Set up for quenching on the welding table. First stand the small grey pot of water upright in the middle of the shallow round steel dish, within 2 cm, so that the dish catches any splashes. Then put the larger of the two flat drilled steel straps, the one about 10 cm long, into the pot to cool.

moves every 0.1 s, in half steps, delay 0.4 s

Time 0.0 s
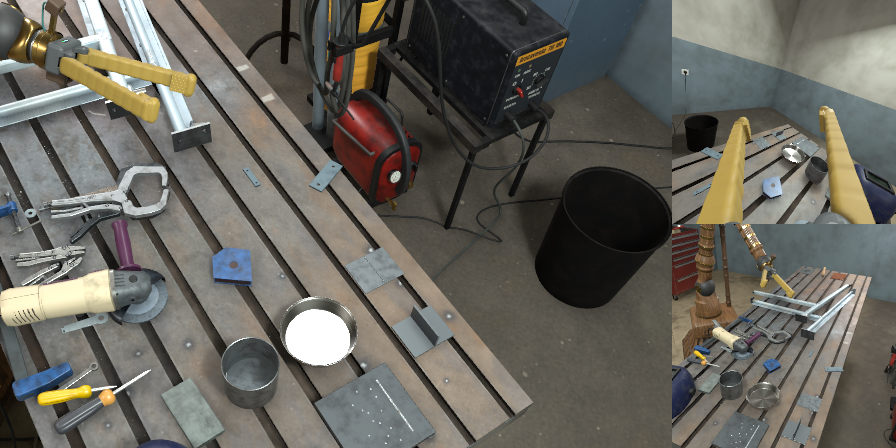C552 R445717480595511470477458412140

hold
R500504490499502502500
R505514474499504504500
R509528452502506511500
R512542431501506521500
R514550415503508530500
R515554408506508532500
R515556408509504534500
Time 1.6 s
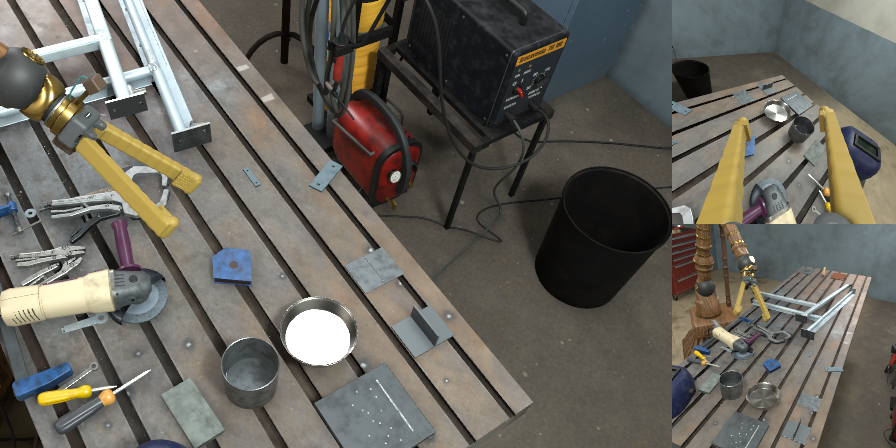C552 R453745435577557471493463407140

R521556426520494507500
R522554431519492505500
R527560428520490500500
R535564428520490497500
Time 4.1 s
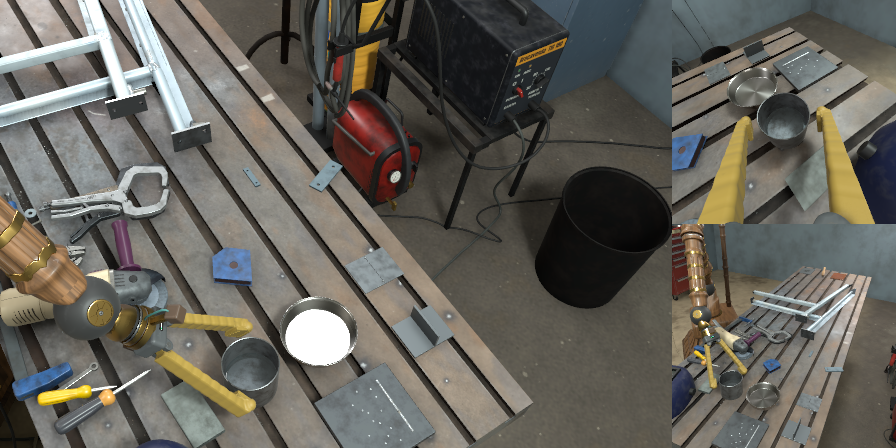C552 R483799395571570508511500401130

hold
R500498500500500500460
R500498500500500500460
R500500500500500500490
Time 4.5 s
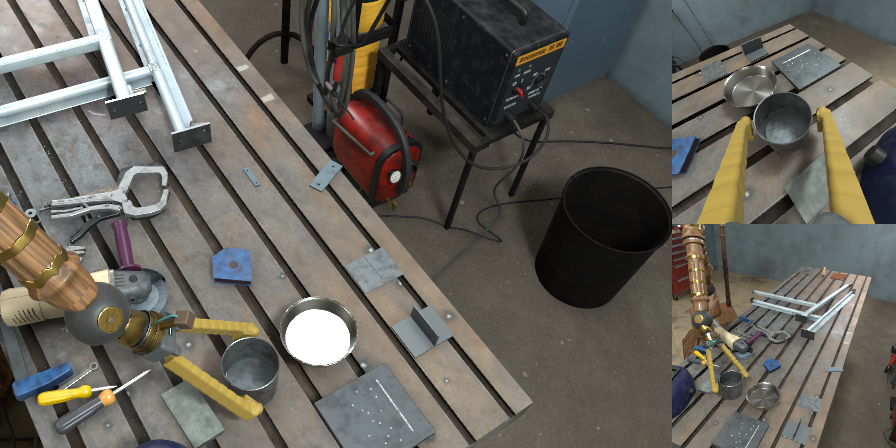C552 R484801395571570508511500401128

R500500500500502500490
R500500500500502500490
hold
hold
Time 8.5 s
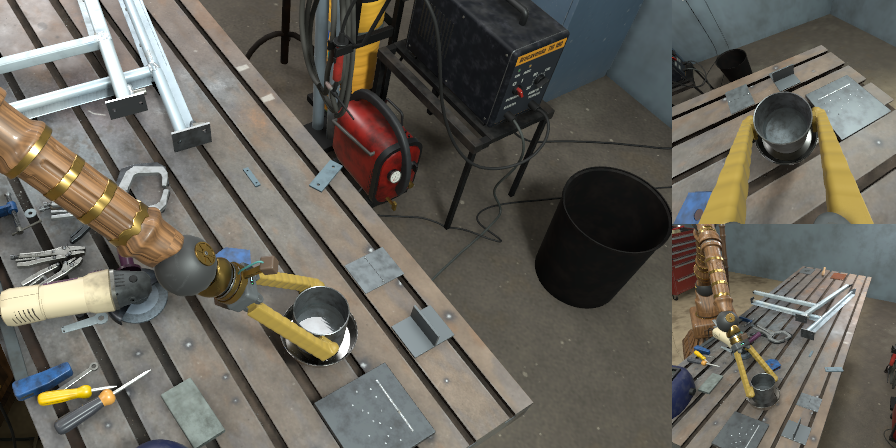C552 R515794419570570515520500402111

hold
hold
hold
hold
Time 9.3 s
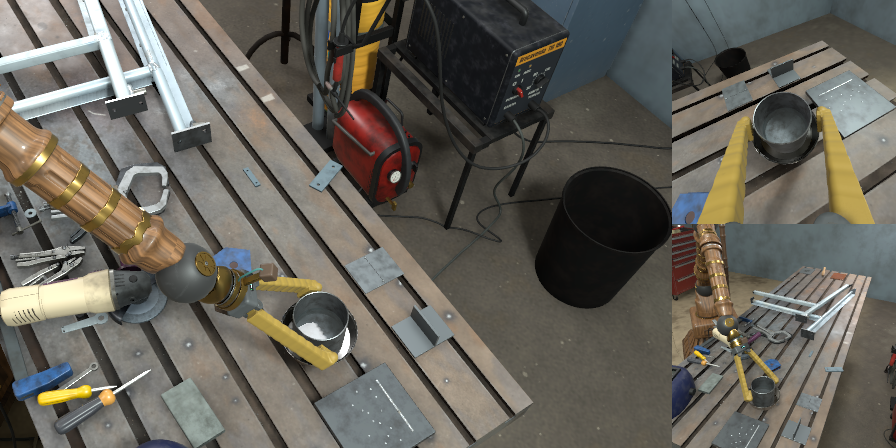C552 R515797419570570515520500402130

R499412517499494494500
R500414540498490493500
R500436566499484494460
R500464588500478497460
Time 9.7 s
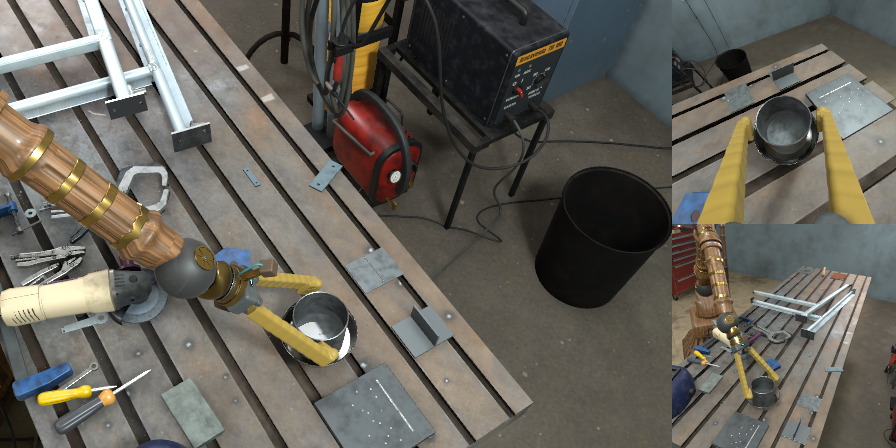C552 R515791419570570515521500402130

R500492606501476498460
R501512611500474500500
R501520611502474501460
R499524610503474502460
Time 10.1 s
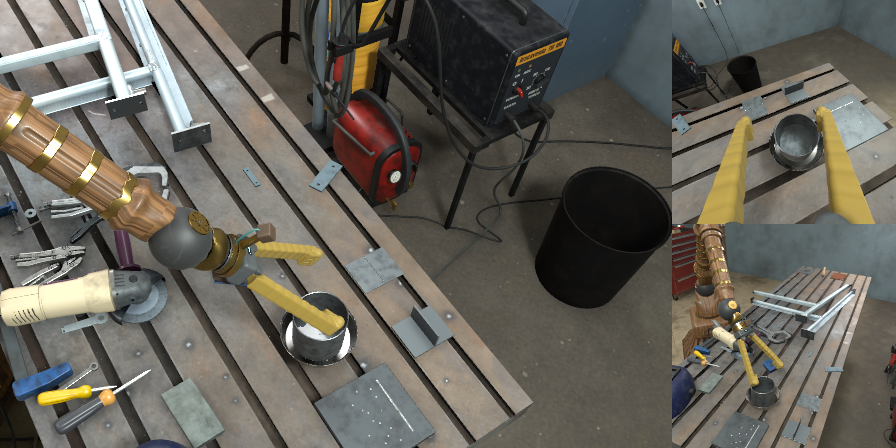C552 R515775429571567521530498405130

R499526610502474501460
R499526610502472501460
R499526610502472501460
R499526610503474500467
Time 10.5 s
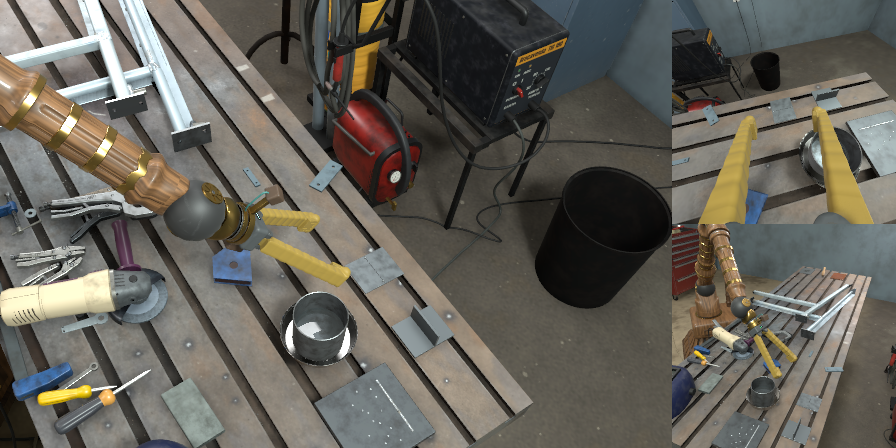C552 R515779457565568534549498413101

R499524610503474500500
R500524608503474500500
R499526610503474500500
R499528607503474500500
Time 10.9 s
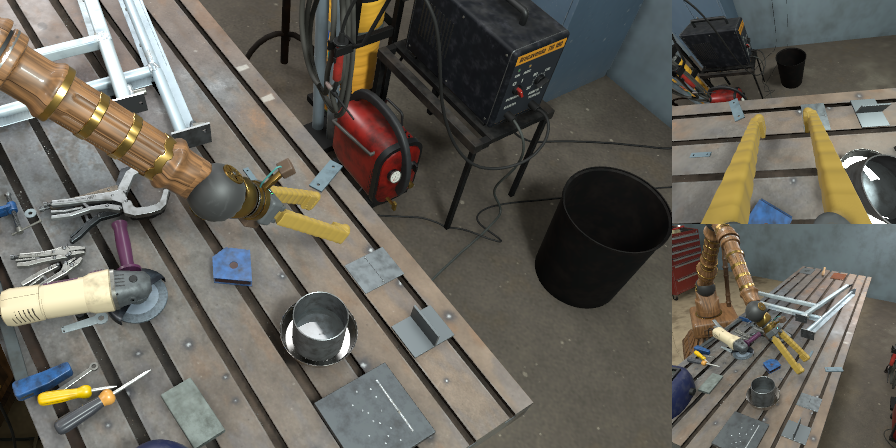C552 R515784478558568545563498422070

R498536604503474500500
R500544596503478500500
R498554582502482501500
R500552550502488501500
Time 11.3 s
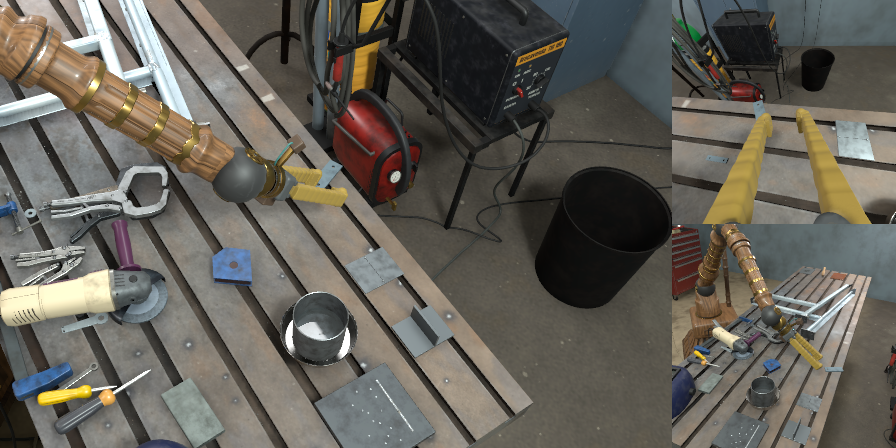C552 R515790502548568555576498436050

R500542523
R500524507
hold
hold
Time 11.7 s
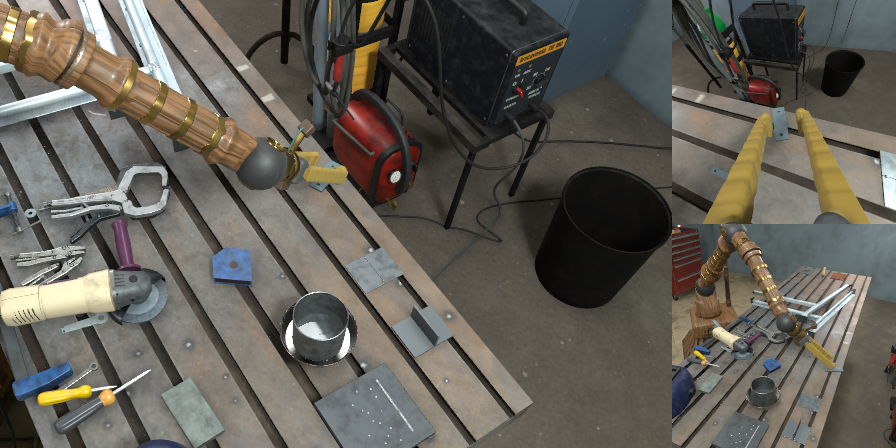C552 R515800521538568562585499448050

hold
hold
R499506504
R500512507
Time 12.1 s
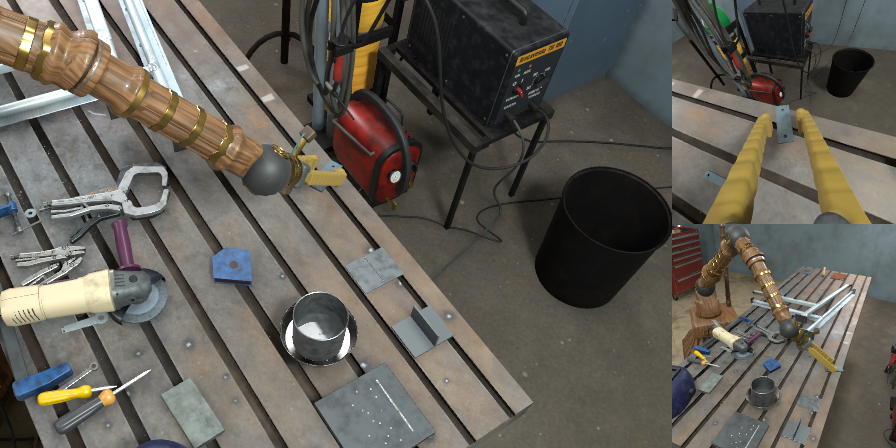C552 R515805523538568563586500449050

R501516506
R500514500
hold
R500502500
hold
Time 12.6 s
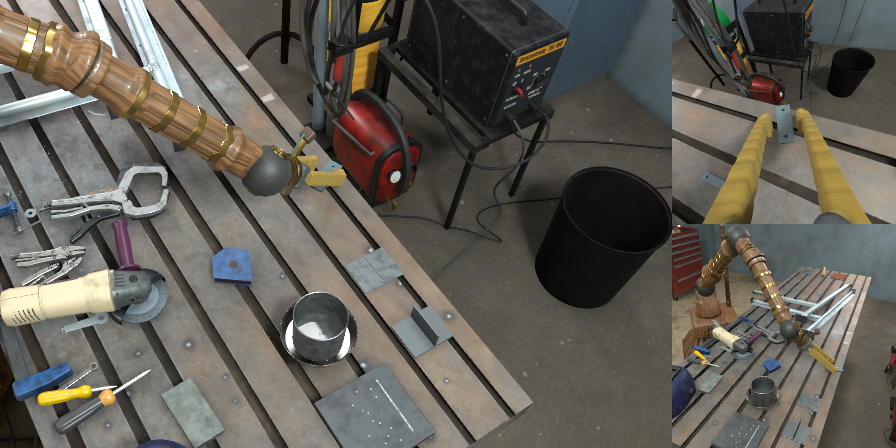C552 R515807524538568563586500449050

R500500500500500500478
R500500500
hold
hold
hold
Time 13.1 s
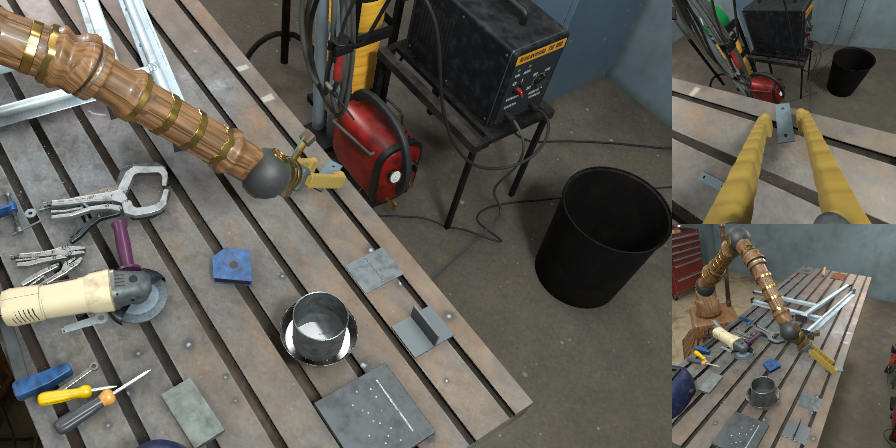C552 R515808524538568563586500449050

hold
hold
hold
hold
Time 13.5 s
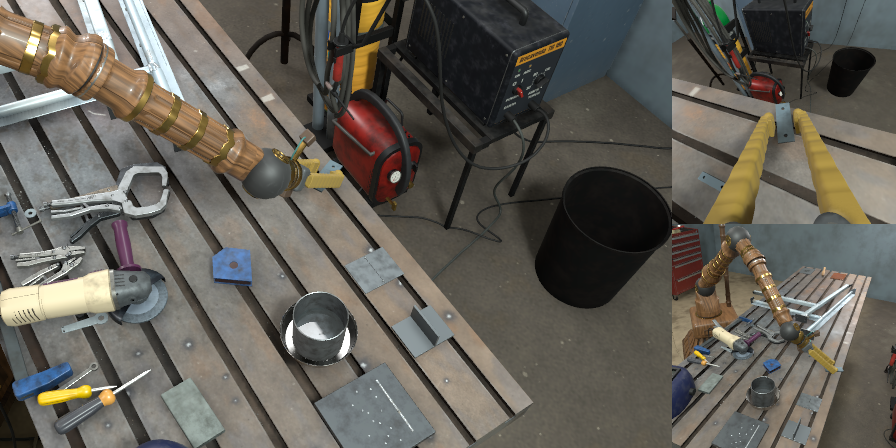C552 R515808524538568563586500449031

hold
R501502498500506500500
R501502498500520500500
R501504498500530500500
R502504497499532502500
R502504497499532502500
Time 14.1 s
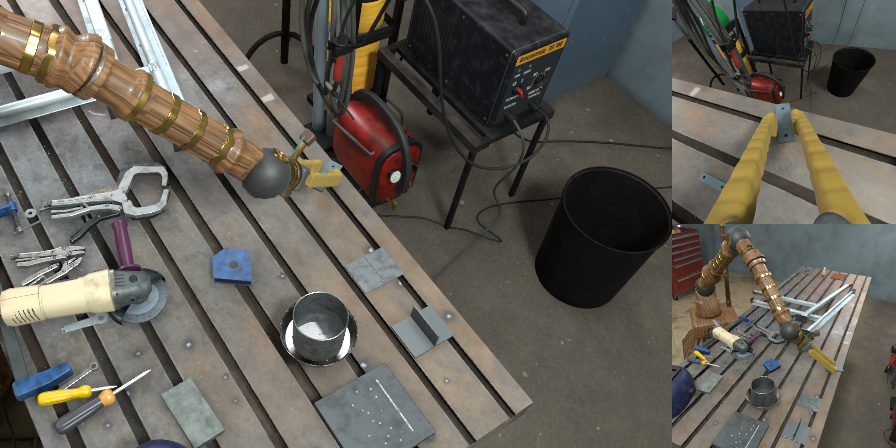C552 R516808524540568562584500446029

R501504498500532500500
R501504498500532500509
R498504499499530502500
R497506500499522502500
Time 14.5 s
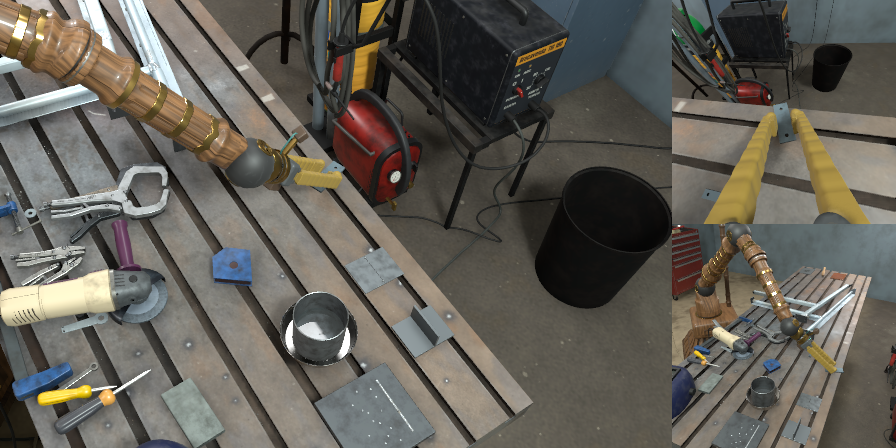C552 R516808523552568552571500430029

R498506499
R500508500
R500510500
R500510500499500502490
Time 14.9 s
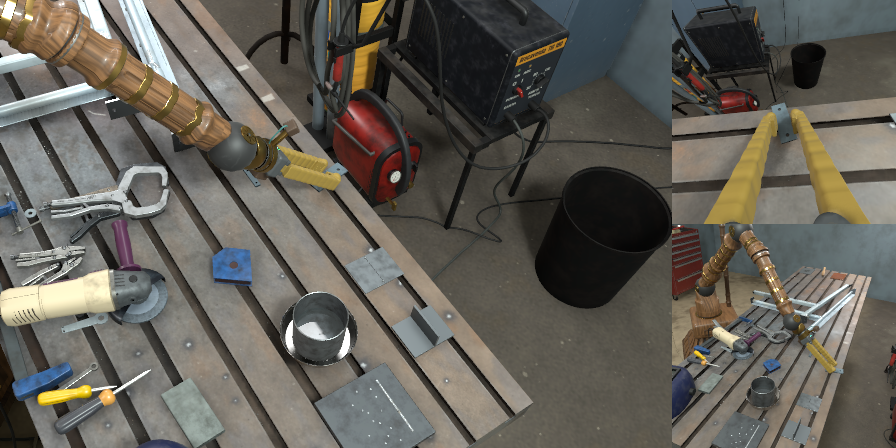C552 R516808523561568541556500417029

R500510500499500502490
R500510500500500500490
R499504502500500500464
hold
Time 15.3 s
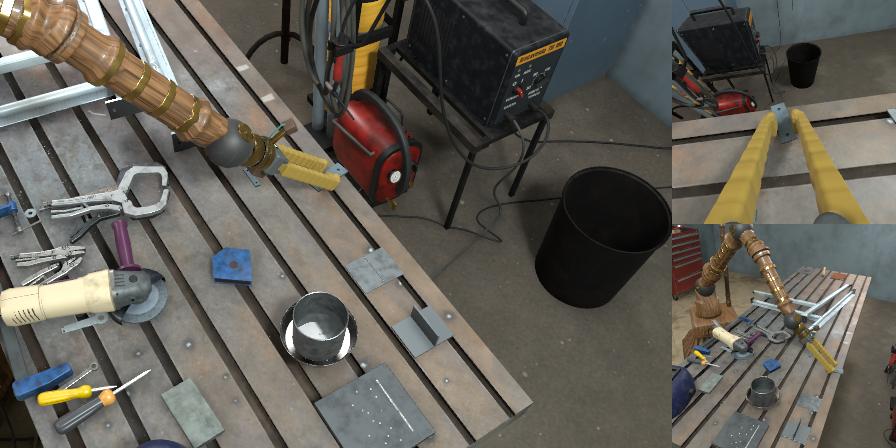C552 R516808523561568540555500416031

hold
hold
hold
hold
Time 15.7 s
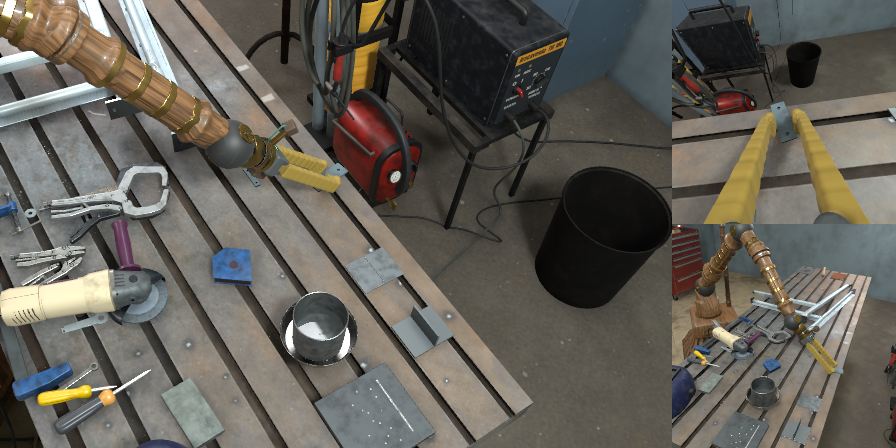C552 R516809523561568540555500416034

hold
R498492499
R494480495
R485466481500502500500
R478458466498504499500
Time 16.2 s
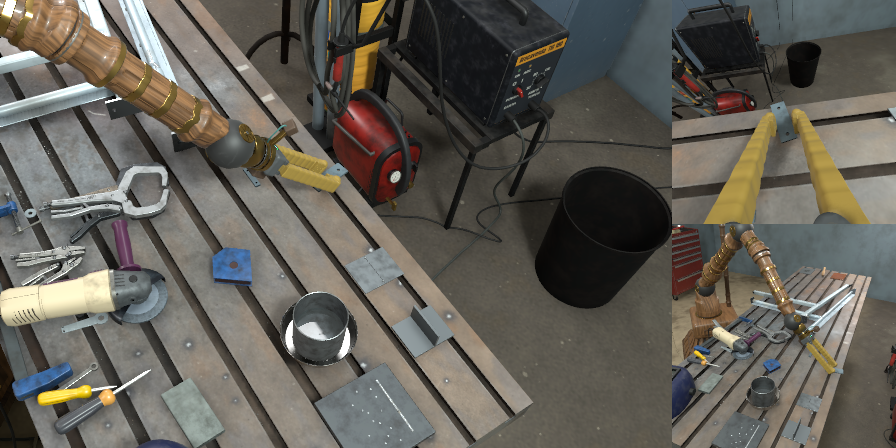C552 R516809523561568540555500416033

R482460464497506498500
R493480480
R499496494499502502500
R500500500
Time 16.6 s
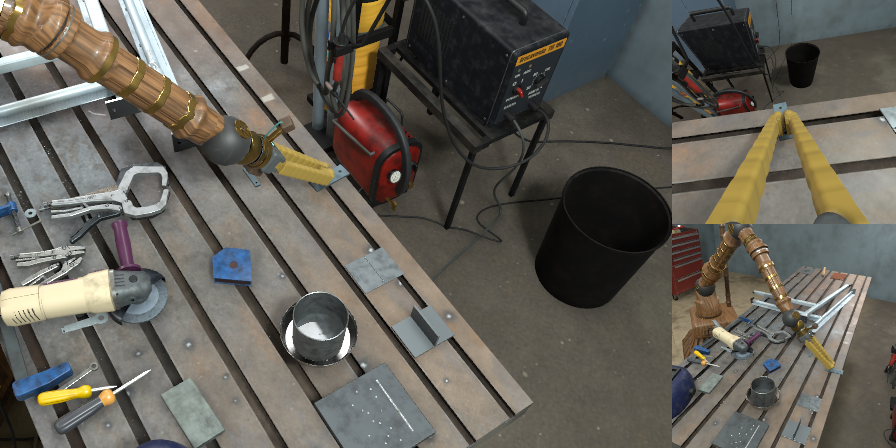C552 R514802519562568539554499416000

hold
R500500500500500500540
R504502505500498500540
R507506510500496500540
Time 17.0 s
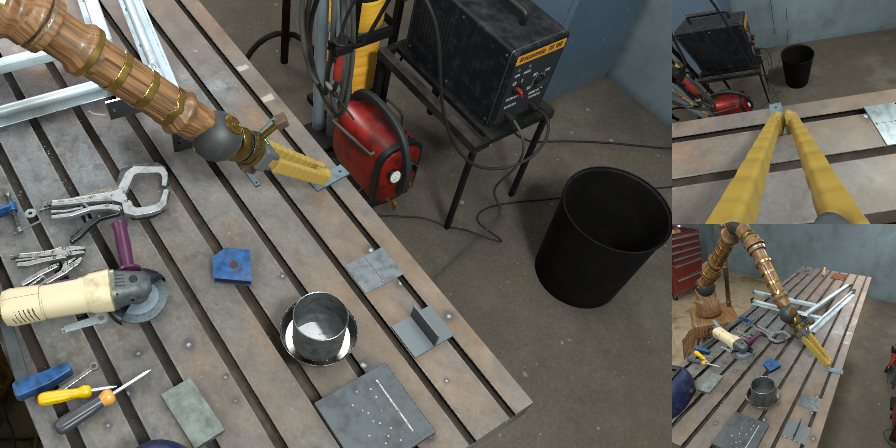C552 R513800516563568537552498415000

R509508512500494500540
R510508513502494501540
R510506513503494500540
R509508514503492500537
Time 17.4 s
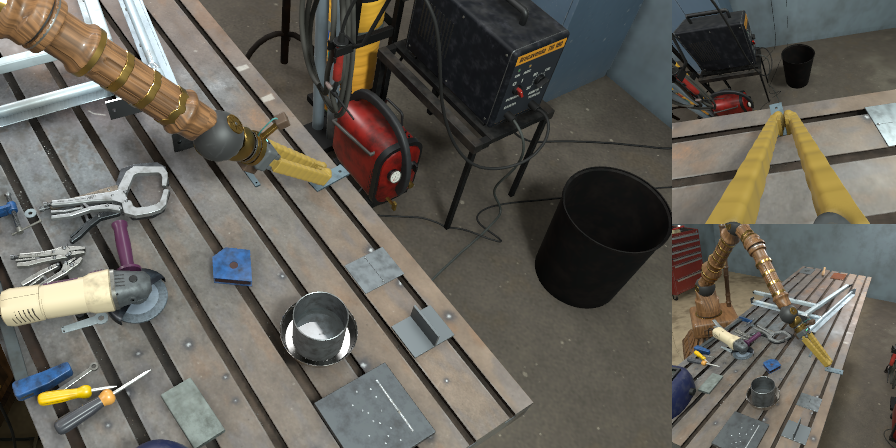C552 R513801517562568538553498415000

R509508514500492500500
R510508513500492500500
R509508514503492500500
R509510512503494500500
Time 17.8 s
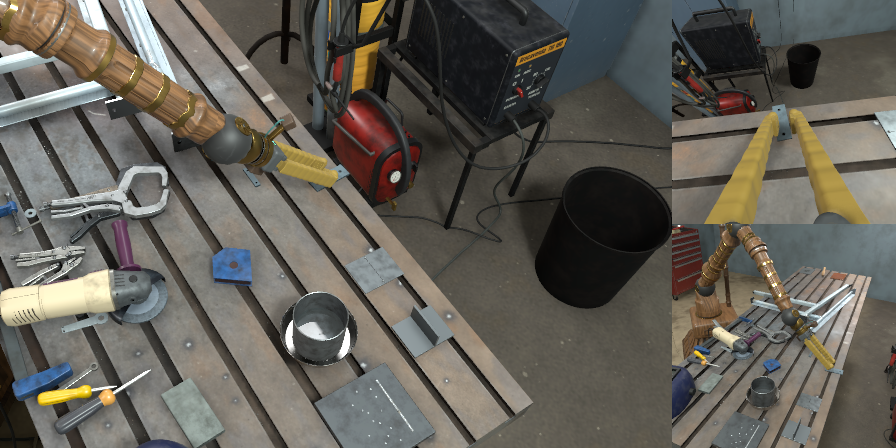C552 R516803520560568542557499418031

R509510512500496500500
R506512509500498500500
R502514504
R500514500
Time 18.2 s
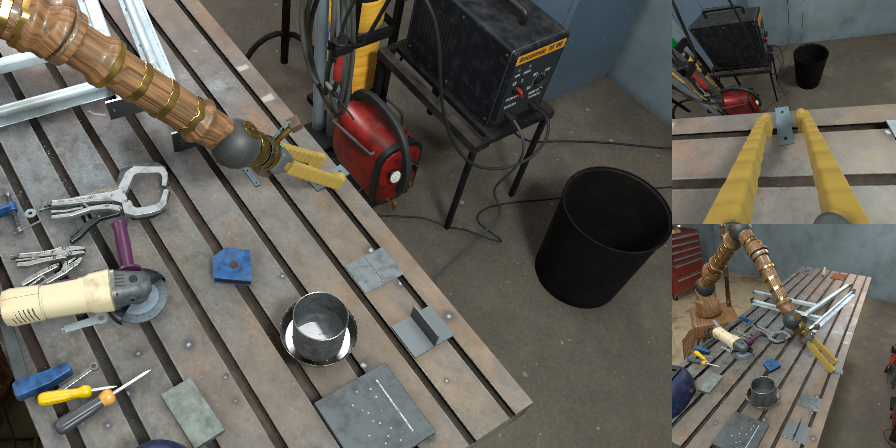C552 R518805523558568545562500421050

R500508500
hold
R500500500
R500500500500500500478
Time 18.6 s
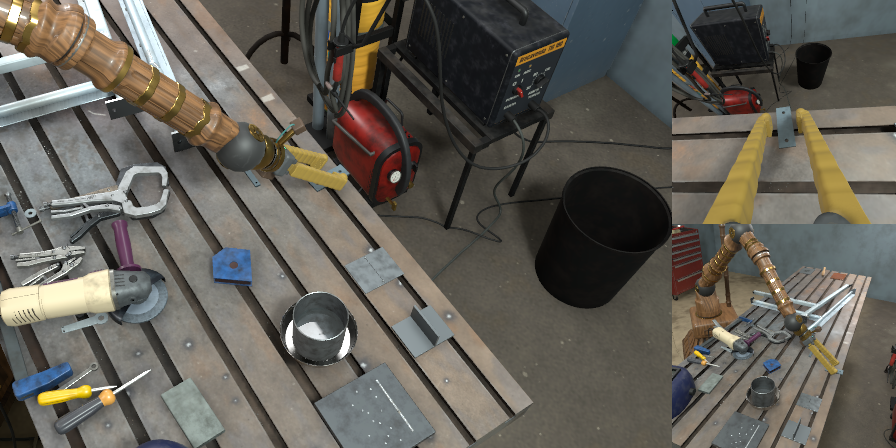C552 R518808524557568546562500422050

hold
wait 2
R500502500
hold
hold
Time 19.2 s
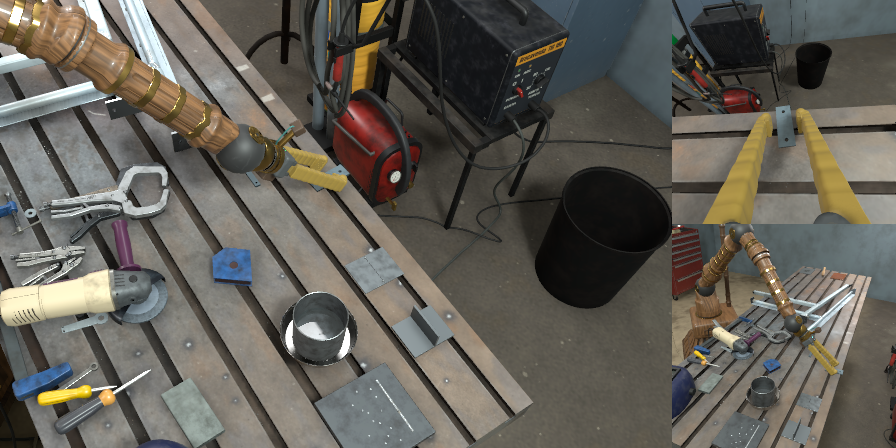C552 R518808524557568546562500422049

hold
hold
hold
R492502494500504500500
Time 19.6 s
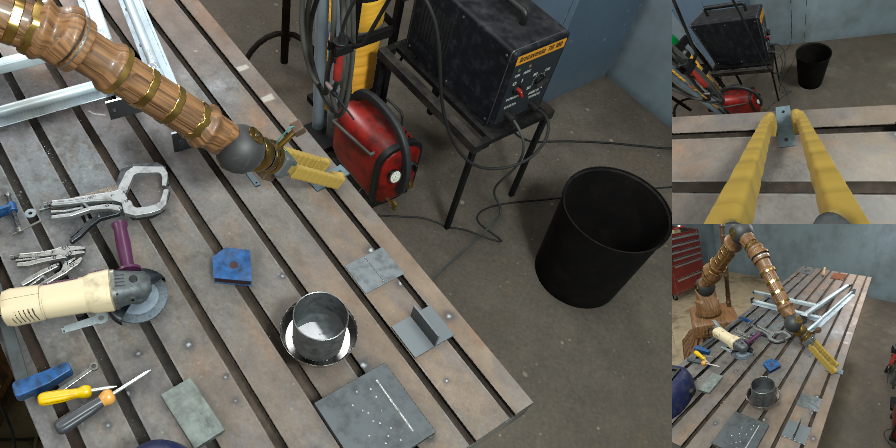C552 R518808524557568546562500422030

R484502485499510502500
R476502482498512503500
R475502481498512503500
R472502481499508502500
R472502481
R472502481
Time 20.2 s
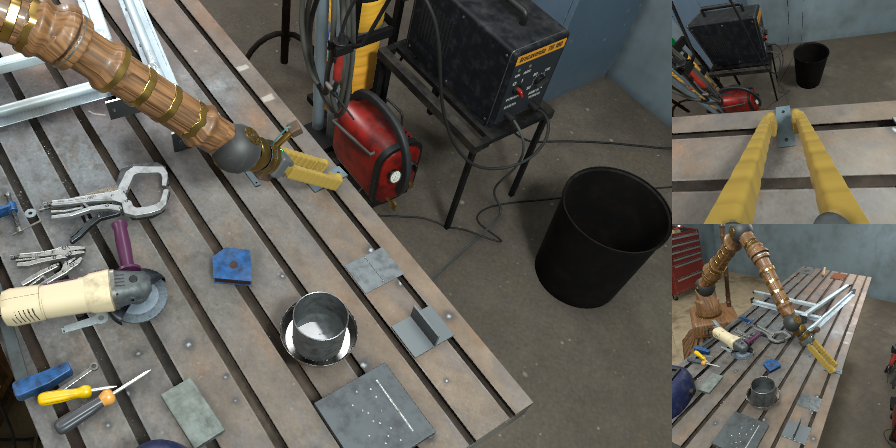C552 R516808522559568543559500419030

R472502481499500502500
R472502481
R471502483
R472502484
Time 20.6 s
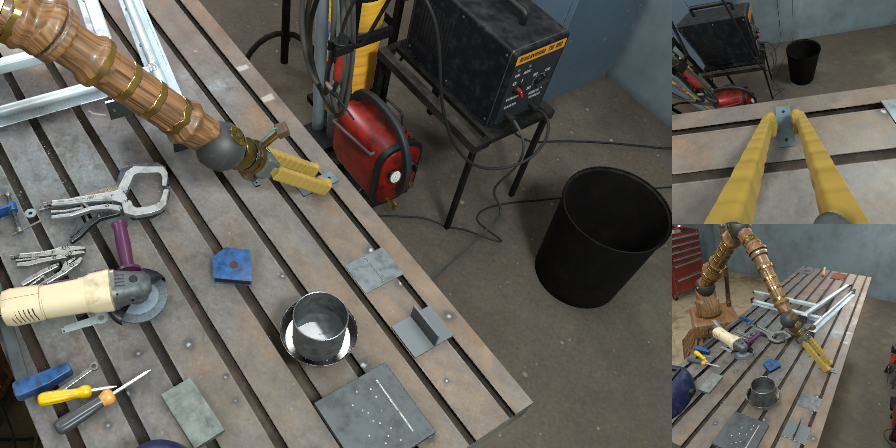C552 R510808518561569540555500416030

R473502482
R472502481
R471502483500500500508
R474502485
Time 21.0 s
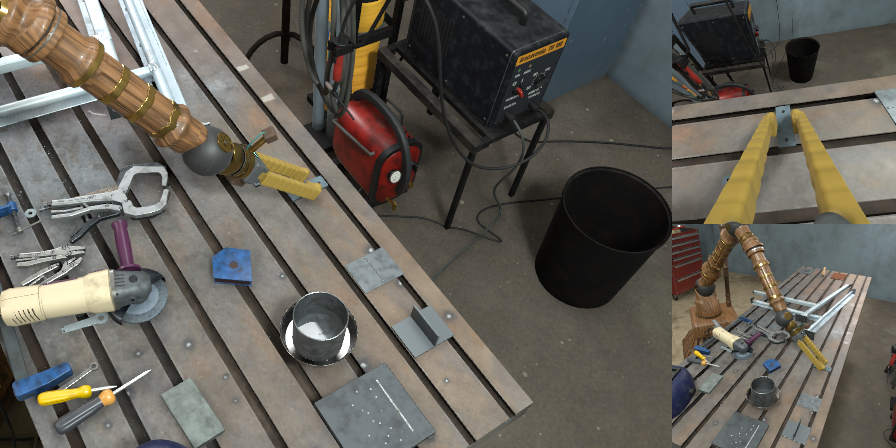C552 R504808515560569540555500416030

R478504486
hold
R495506496
R498506499
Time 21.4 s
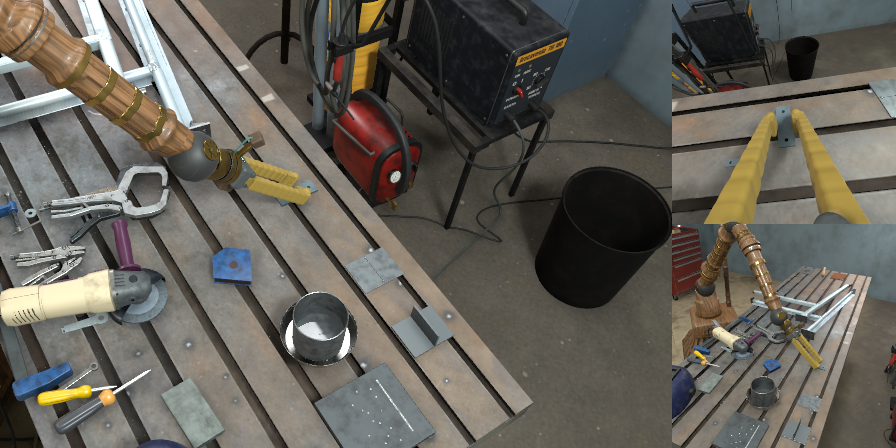C552 R499808511561569540555500416030

R500504500499500502462
R500502500
R500504500
hold
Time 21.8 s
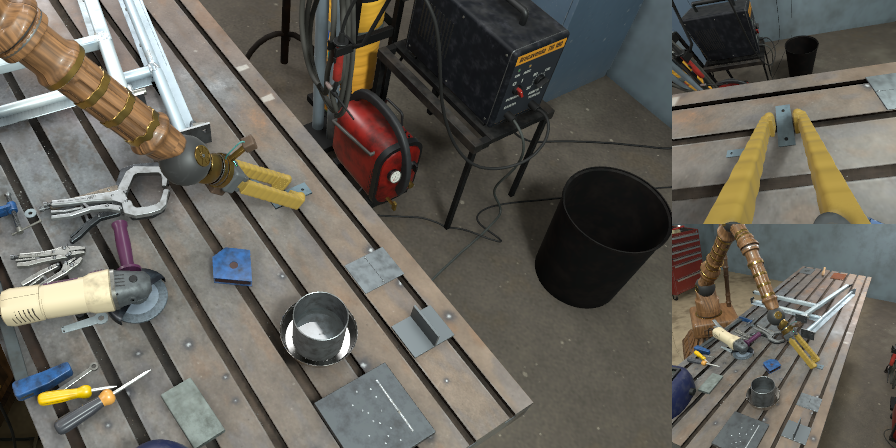C552 R496809509561569540555500416038

hold
hold
hold
hold
